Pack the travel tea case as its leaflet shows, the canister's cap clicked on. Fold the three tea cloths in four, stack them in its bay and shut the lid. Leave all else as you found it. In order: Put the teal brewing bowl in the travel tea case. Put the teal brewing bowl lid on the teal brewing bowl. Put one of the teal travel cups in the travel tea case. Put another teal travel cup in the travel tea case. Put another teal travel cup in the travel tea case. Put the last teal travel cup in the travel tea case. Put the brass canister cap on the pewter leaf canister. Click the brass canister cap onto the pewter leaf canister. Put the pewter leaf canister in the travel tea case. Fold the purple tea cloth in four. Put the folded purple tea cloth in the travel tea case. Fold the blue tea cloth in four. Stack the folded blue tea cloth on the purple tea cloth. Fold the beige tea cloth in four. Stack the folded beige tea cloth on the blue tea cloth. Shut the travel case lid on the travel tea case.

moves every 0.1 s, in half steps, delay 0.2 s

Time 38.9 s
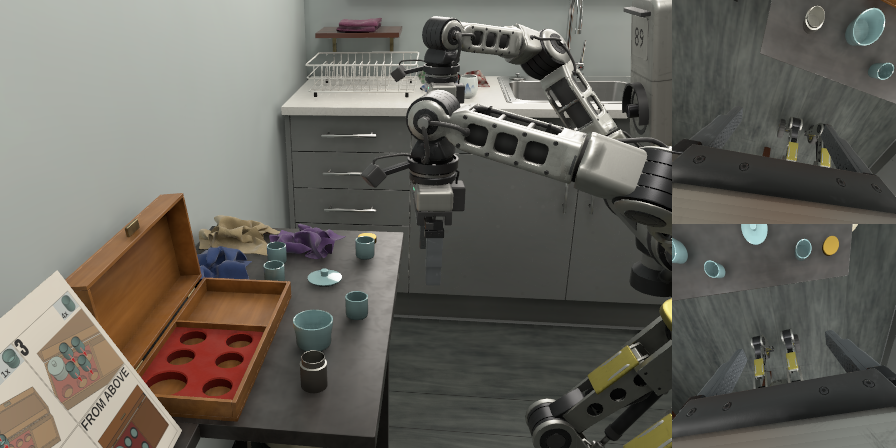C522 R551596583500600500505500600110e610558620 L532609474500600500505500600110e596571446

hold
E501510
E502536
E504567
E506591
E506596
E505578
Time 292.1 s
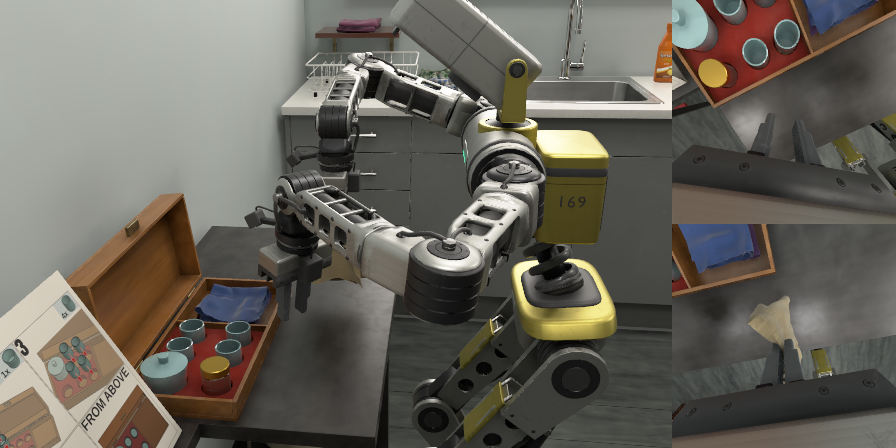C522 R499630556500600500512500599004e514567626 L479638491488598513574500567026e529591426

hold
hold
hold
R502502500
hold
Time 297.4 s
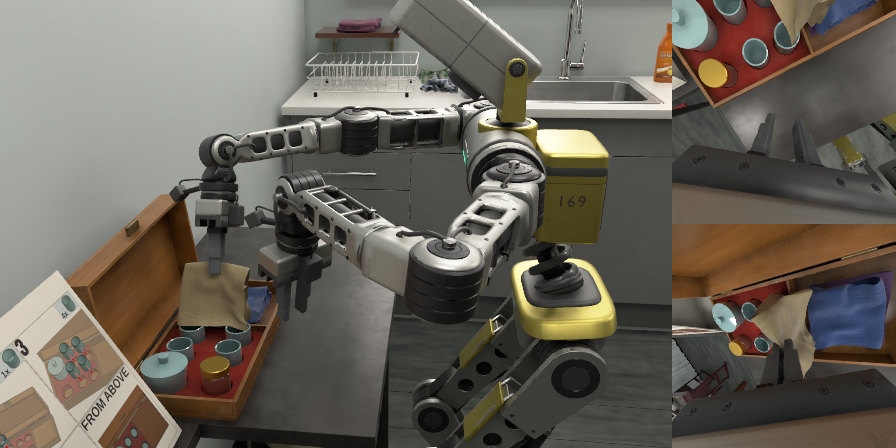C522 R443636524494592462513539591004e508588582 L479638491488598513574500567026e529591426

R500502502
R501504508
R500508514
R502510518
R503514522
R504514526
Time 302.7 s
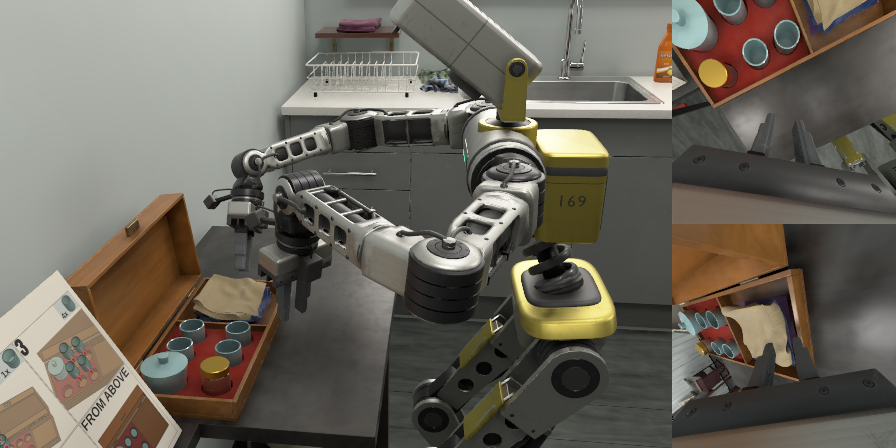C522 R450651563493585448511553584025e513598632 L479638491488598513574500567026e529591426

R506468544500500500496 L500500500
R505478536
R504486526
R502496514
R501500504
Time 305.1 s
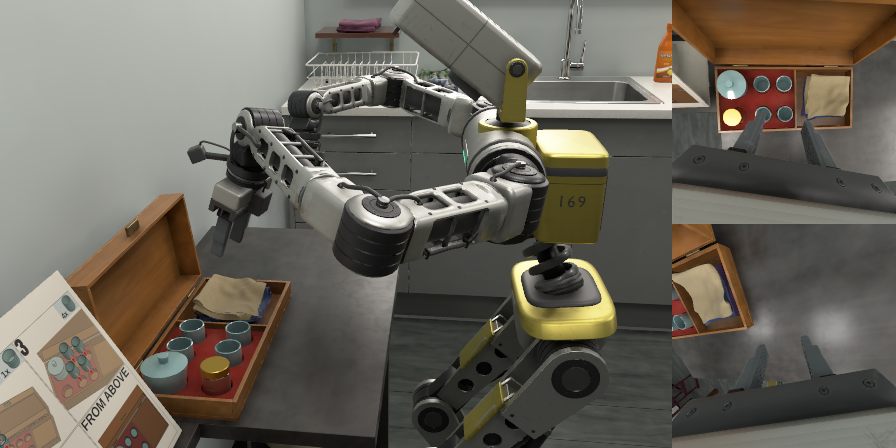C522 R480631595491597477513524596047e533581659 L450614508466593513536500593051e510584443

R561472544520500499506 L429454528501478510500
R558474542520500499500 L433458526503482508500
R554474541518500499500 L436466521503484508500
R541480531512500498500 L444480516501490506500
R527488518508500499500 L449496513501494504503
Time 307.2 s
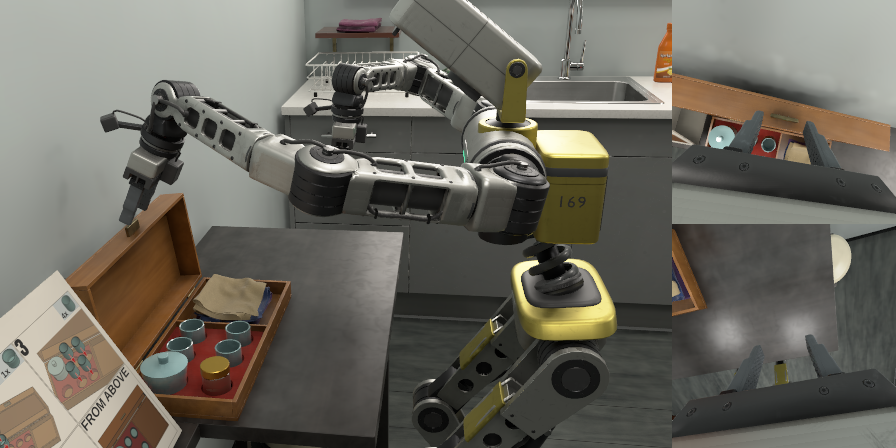C522 R502621611491600501513500599059e549576668 L411606520455589506514500599057e493578478

L498516500
L500510498
hold
L500502500
L500500500500500500495
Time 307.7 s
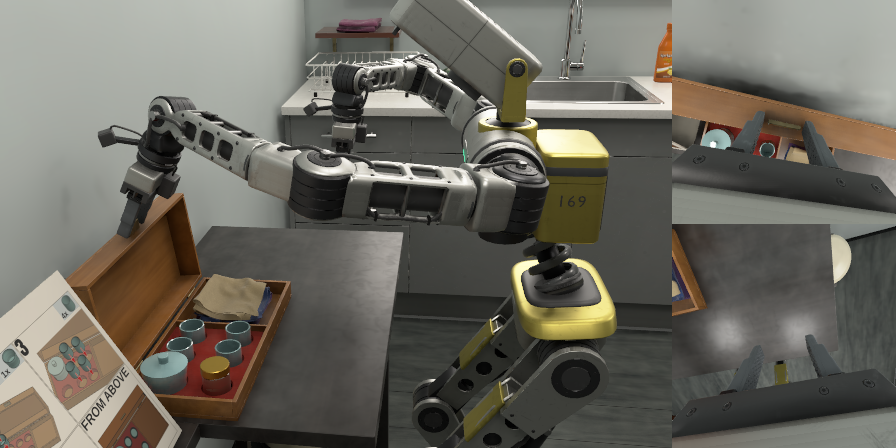C522 R502621611491600501513500599059e549576668 L410612520455589506514500599054e493579478

hold
L500500500500500500495
hold
L500500500500500500495
hold
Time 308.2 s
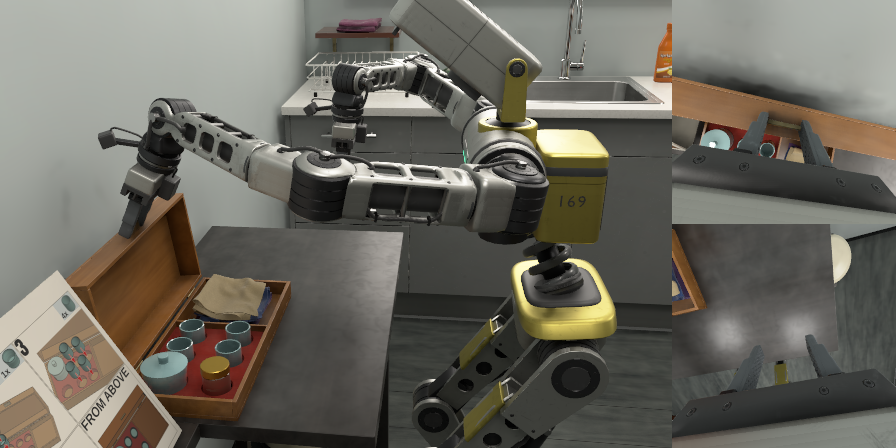C522 R502621611491600501513500599059e549576668 L410612520455589506514500599044e493579478

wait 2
L504498497
L512498496500500502500
L520496495501500504500
L525496494501500504500
L528496496501500504500
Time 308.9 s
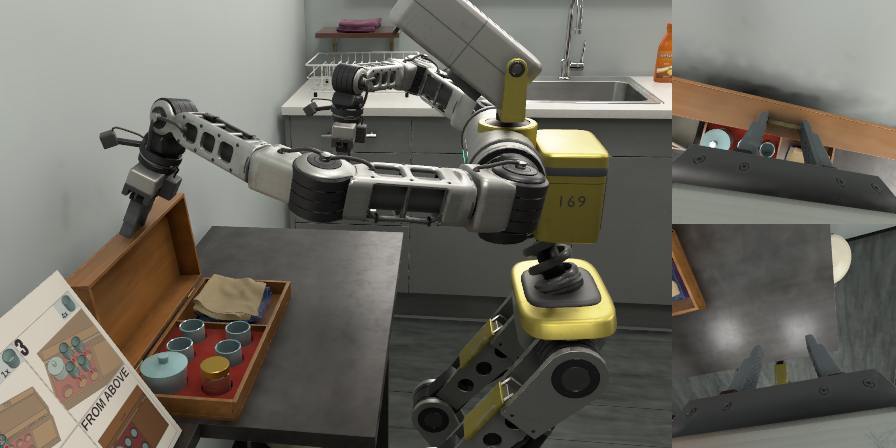C522 R501621611491600501513500599059e549576668 L411611520454588507514500599044e494580474

L530498496501498504500
L530498496501498504500
L530498496501500504500
L528500496501500504500
L528500496501500506500
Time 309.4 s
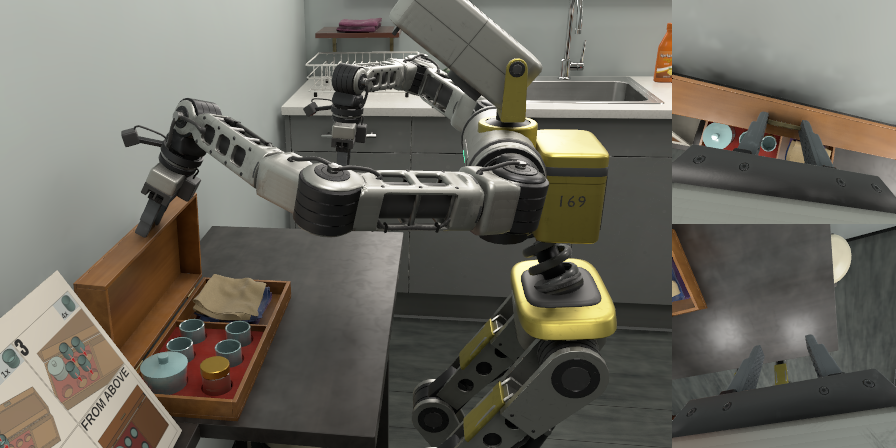C522 R502621611491600501513500599059e549576668 L419611519449586507514500599044e497581465

L528502496
L528502496501500504500
L528504496501500504500
L528504496501500504500
L528506496501500504500
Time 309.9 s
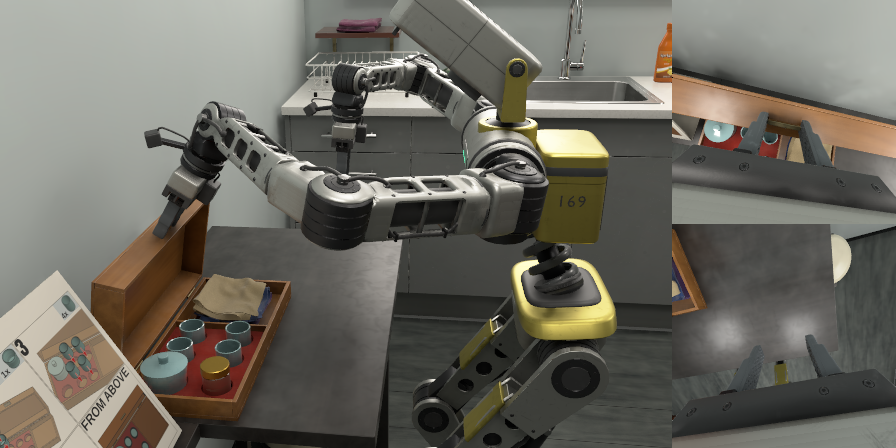C522 R501621611491600501513500599059e549576668 L425611518445583508514500599044e499582459

L528506496501500506500
L528508496501498504500e513500478
L526508498501498504500e512496482
L526508498501500504500
L526510498501500504500
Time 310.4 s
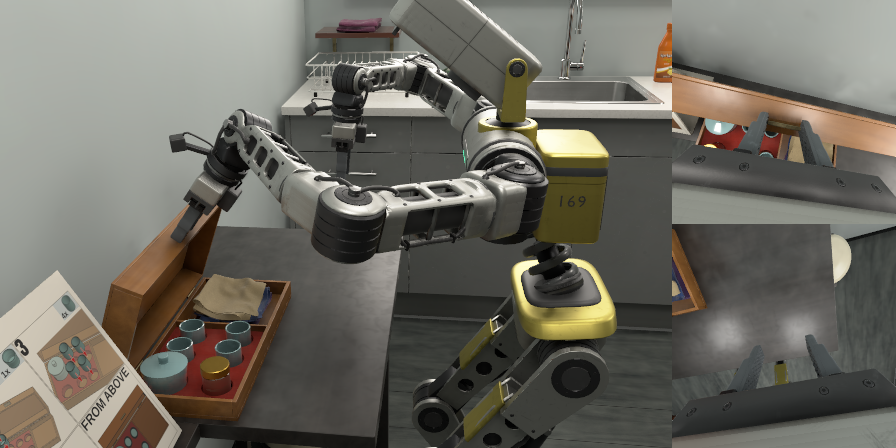C522 R502621611491600501513500599059e549576668 L433613517441580508514500599044e503583452

L522508499499500504500
L516506500
hold
L502500502
hold
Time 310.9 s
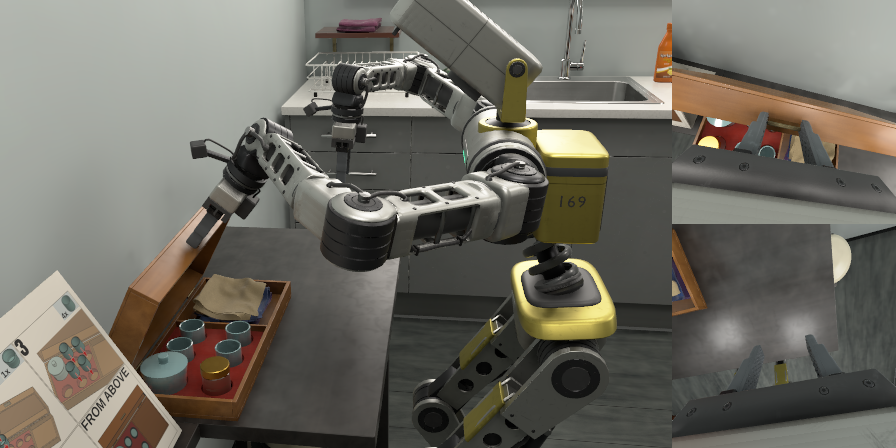C522 R502621611491600501513500599059e549576668 L439615516438578509513500599044e505584448

hold
L506502501500500502500
L512506500
L518510499501500504500
L524512499499502504500
L526514498499502506500
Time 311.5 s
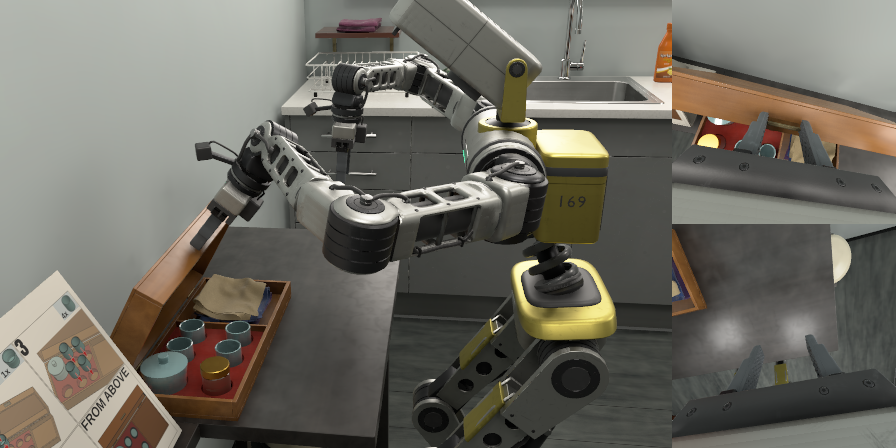C522 R502621611491600501513500599059e549576668 L441616515437577509513499599044e507585446

L526516498501500506500
L526518498501500504500
L526518498501500504500
L526520498499500506500
L524520499499500506500
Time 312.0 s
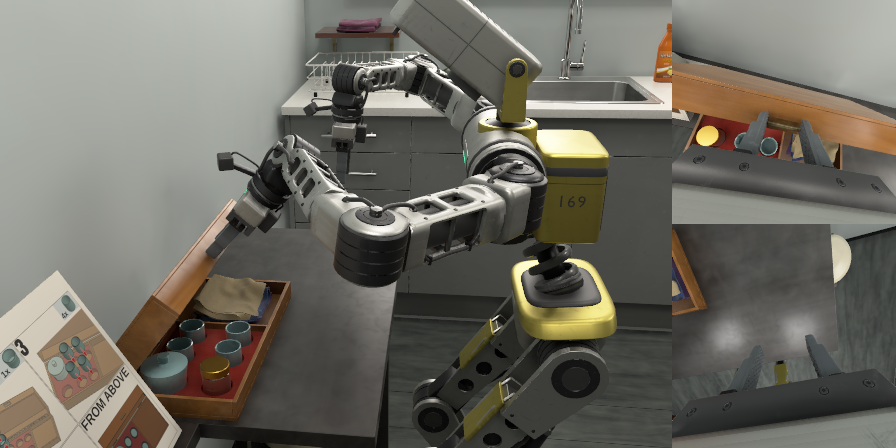C522 R502621611491600501513500599059e549576668 L448620514432573510513499599044e510588442

L522520499501500504500
L522520499501500504500
L522522501501500506500
L522522501501500506500
L520522501501500506500
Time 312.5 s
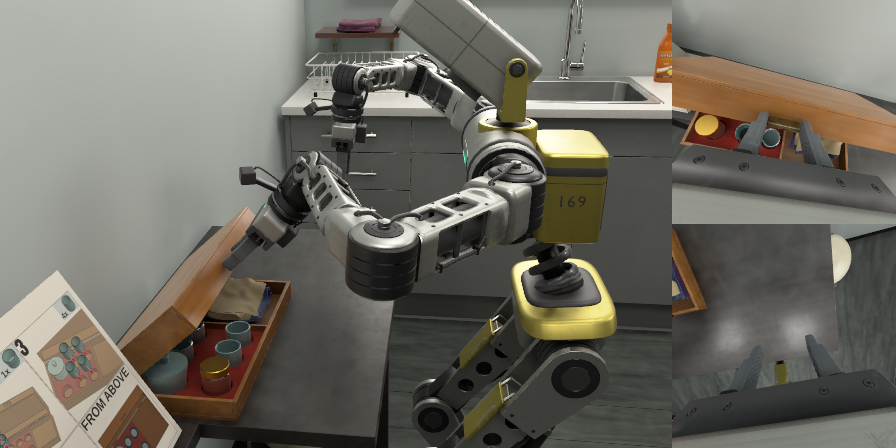C522 R502621611491600501513500599059e549576668 L453625514429570510513500599044e513590439

L518522501501500506500
L518524501501500506500
L518526501501502506500
L518526501501502506500e506506497
L516526502501500506500e504508497
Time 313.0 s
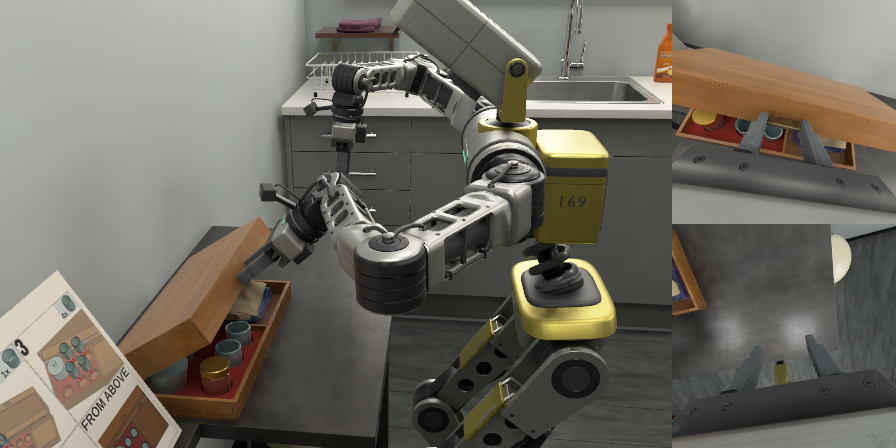C522 R502621611491600501513500599059e549576668 L459631513425565510513500599044e515594437

L514524502501500506500
L514526502501500506500
L512528502501500506500
L512528502501500506500
L510528503501500506500
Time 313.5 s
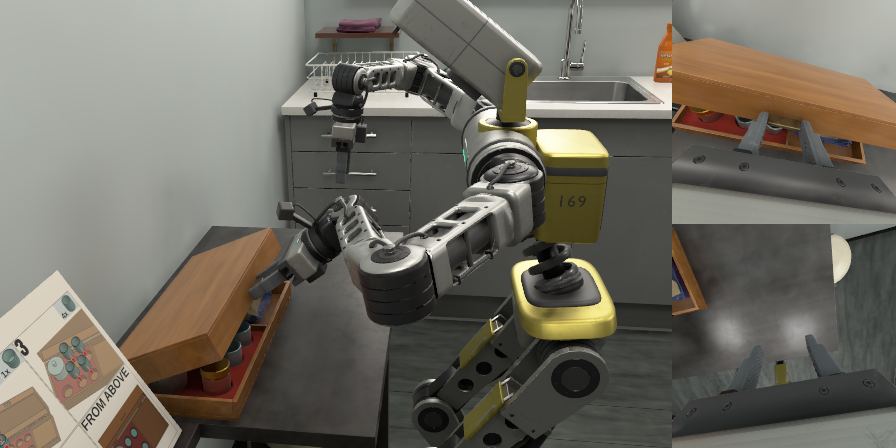C522 R502621611491600501513500599059e549576668 L463639512421560511514500599044e517599435

L510528503501500506500
L510528501501500506500
L508528503501500506500
L506526503501500504500
L505520503501500504500
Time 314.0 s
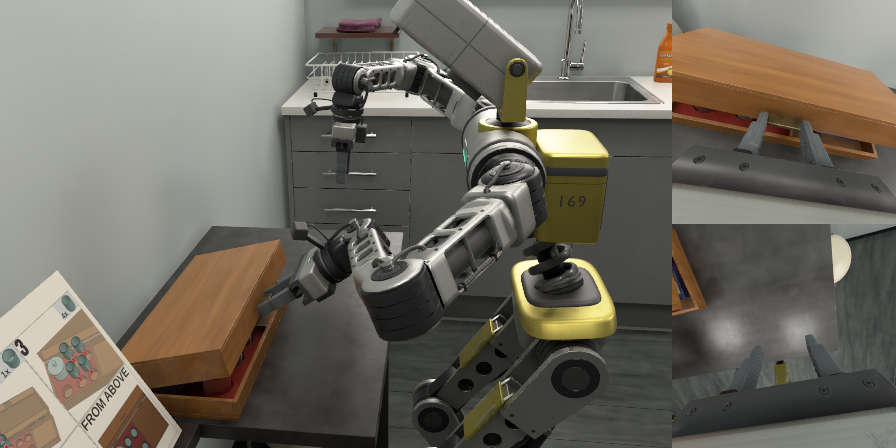C522 R502621611491600501513500599059e549576668 L466645512418556511514500599044e518603435

L504516501
L502514502500500502500
L502514502500500502500
L502512502501500504500
L502514502
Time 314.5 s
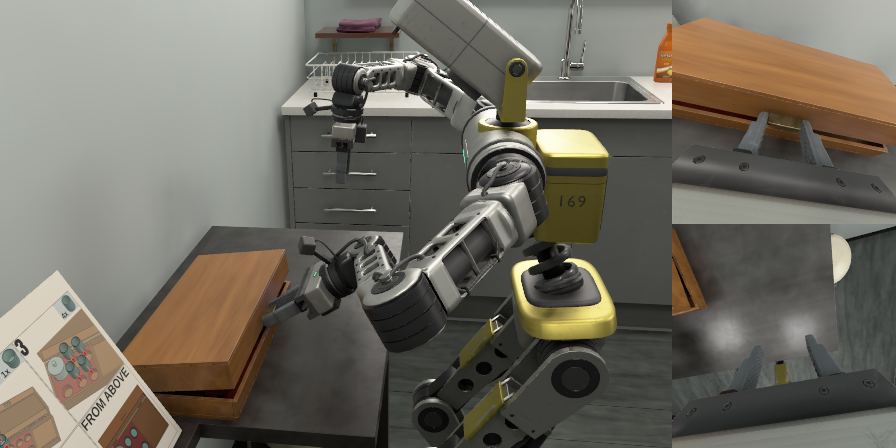C522 R502621611491600501513500599059e549576668 L467651512416553512514500599044e519607435

L502514502500500502500
L502512502e493502509
L500512502498500502500
L500510502
L500508502498500502500
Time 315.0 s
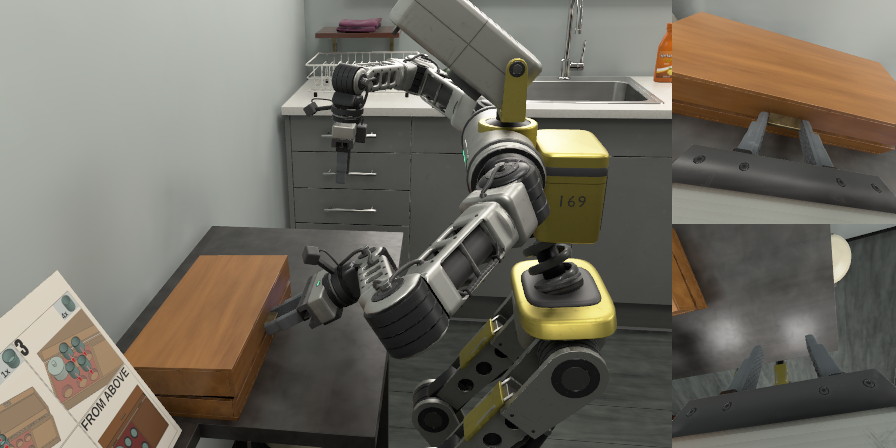C522 R502621611491600501513500599059e549576668 L468655512415551512514499599044e519608435

L500506502
hold
hold
hold
hold
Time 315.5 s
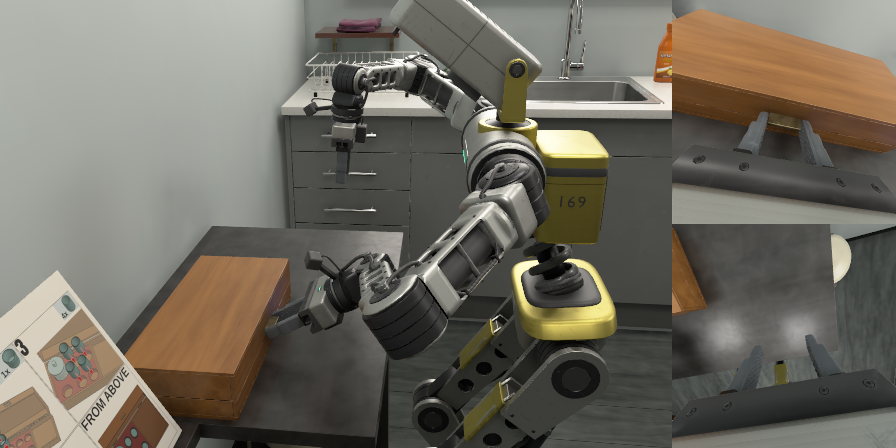C522 R502621611491600501513500599059e549576668 L468656512414550512514500599044e519609436

L500502502
L500504502
L500504502
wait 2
L500502502
L500500502500500498521
hold
L498500500
hold
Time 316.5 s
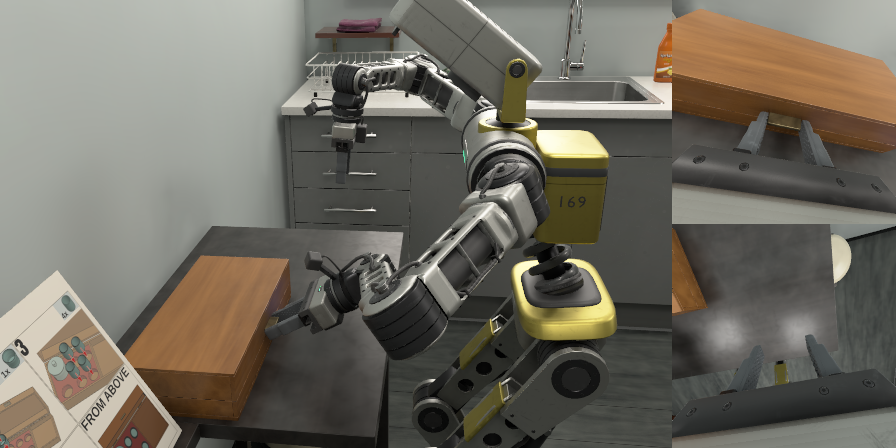C522 R502621611491600501513500599059e549576668 L468656512414550512514500599058e519609436

hold
hold
R500500500500500500526 L504498499500500498500
R500500500500500500540 L508494499499500494507
R500500500500500500540 L516486496498498488500
R500500500500500500540 L523480495498500484514
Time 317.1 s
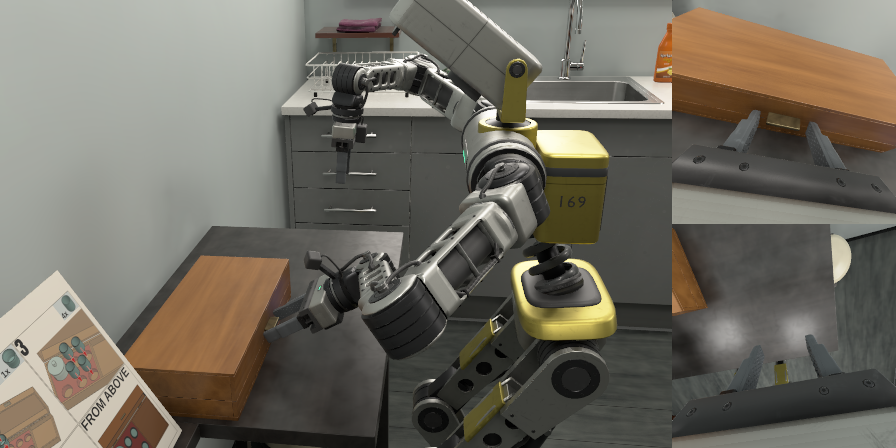C522 R502621611491600501513500599059e549576668 L469656512415551512514500599065e519608436

R500500500500500500540 L527474490495502478500
R500500500500500500540 L524472485494502475508
R500500500500500500531 L519468477494504473500
L516464471494506469508
L516464471496508468500
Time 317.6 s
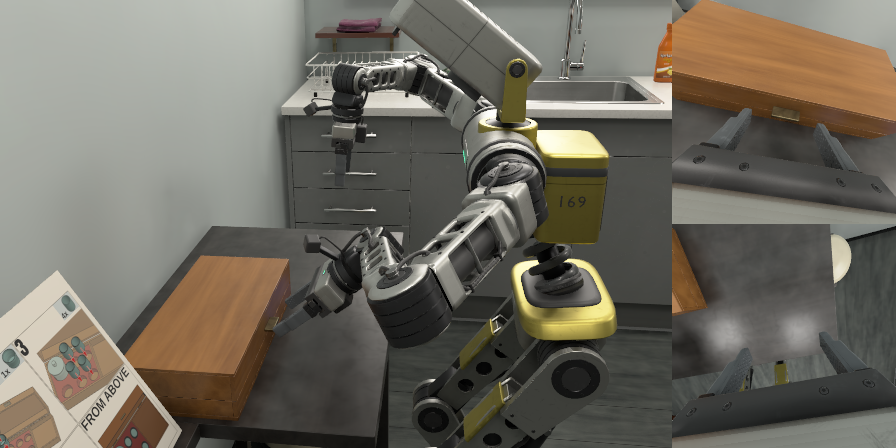C522 R502621611491600501513500599099e549576668 L474651510424565511514501599087e521603433

L516466471496508468506
L517466465494506469500
L521464459493504467503
L523462450493502467500
L526460444493500467503
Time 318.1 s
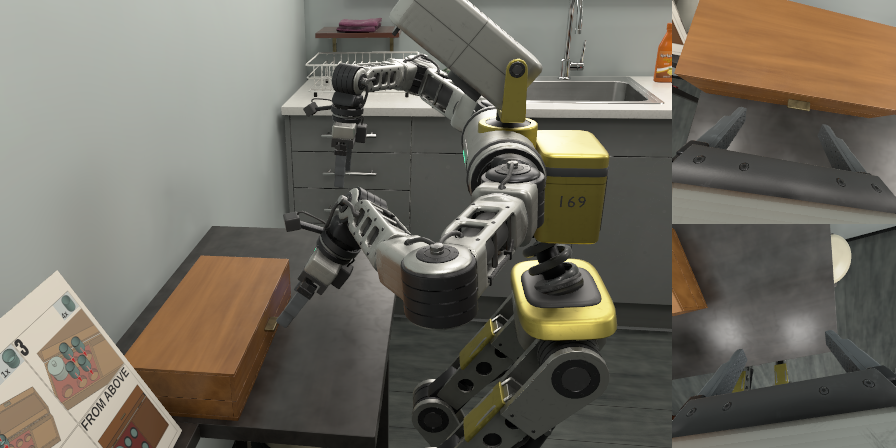C522 R502621611491600501513500599110e549576668 L479640500449585511522501598104e531592426

L528460440493500467500
L528460440493500467503
L528462442492500469500
L525464446492500471500
L519472459495500478500
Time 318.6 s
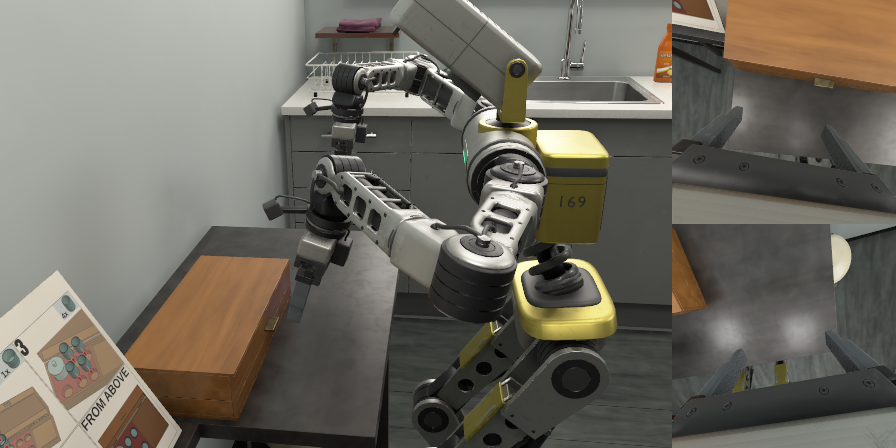C522 R502621611491600501513500599110e549576668 L485630486474596506522500598110e537589423

L513484476496500486500
L507492489
hold
hold
hold
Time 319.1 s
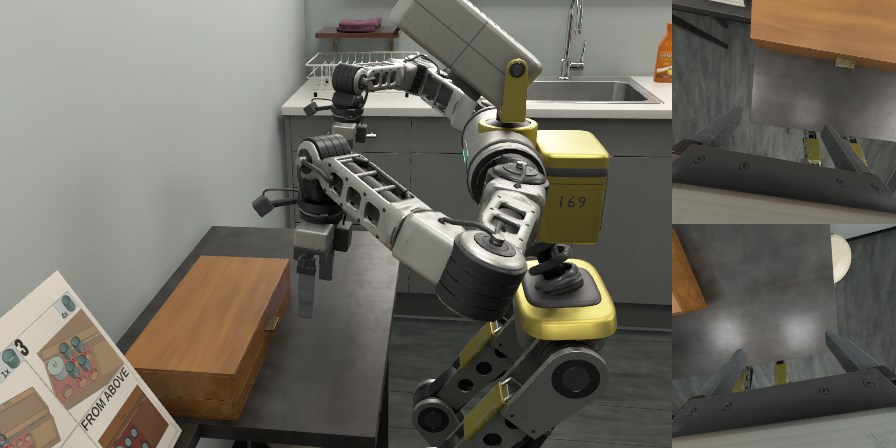C522 R502621611491600501513500599110e549576668 L490623477491600502523500597110e539588422

hold
hold
hold
hold
hold
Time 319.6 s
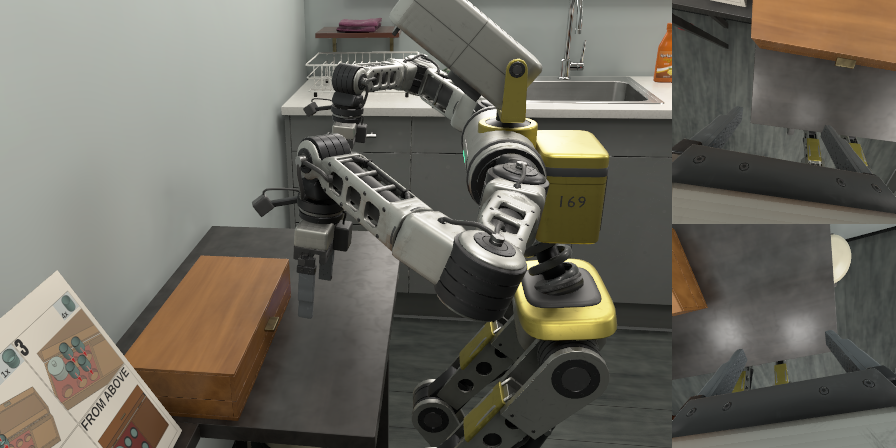C522 R502621611491600501513500599110e549576668 L490623477491600502522500597110e539588422

hold
hold
hold
hold
hold
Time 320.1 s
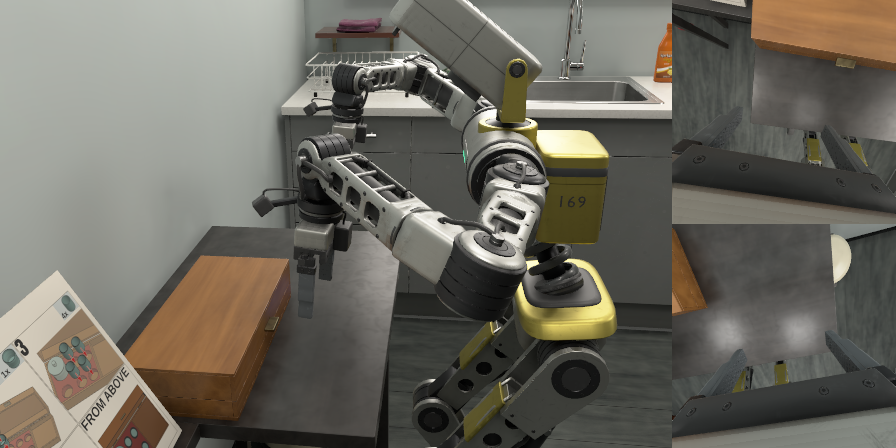C522 R502621611491600501513500599110e549576668 L490623477491600502522500597110e539588422

done
